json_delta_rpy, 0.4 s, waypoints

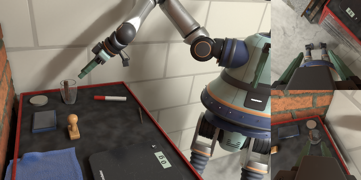R 325 -635 132, 20 -66 -72, -94 -34 6, 33. L 347 -19 240, 0 0 -100, 0 -100 0, 80. Camera 955 -184 473, -83 -30 -47, -38 92 7

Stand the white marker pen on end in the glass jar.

{"right": {"position": {"x": -21.5, "y": 19.7, "z": -16.1}, "rotation": {"roll": 21.3, "pitch": 6.4, "yaw": 2.3}, "grip": 0.48}, "left": {"position": {"x": 0.2, "y": 0.2, "z": -0.2}}}
